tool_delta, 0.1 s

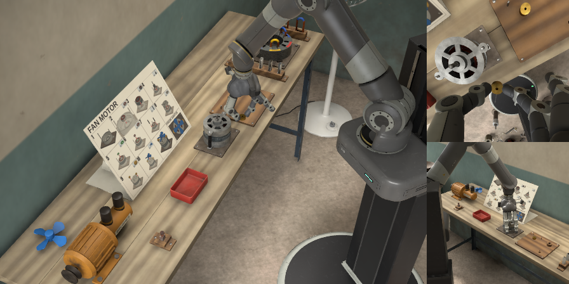R 98 1317 1571, 2 100 1, 86 -2 50, 19, tips 0 -24 176, 30 97 176, 0 19 178, -30 106 171. Base. Camera 1442, 0 68 73, 100 1 0

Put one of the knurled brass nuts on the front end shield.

R500451490500499500485t500508497i500499500m500488496r500502499 B500500500
